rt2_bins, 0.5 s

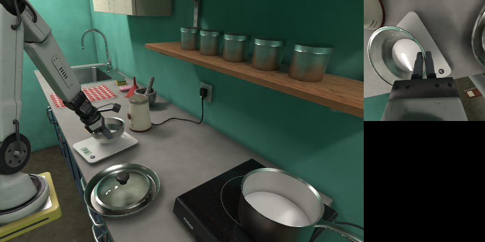R 405 216 88, 49 0 -87, -31 -93 -18, 6. Camera 195 -538 534, 53 72 -46, 81 -58 3

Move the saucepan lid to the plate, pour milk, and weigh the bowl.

0 129 128 110 128 128 128 253
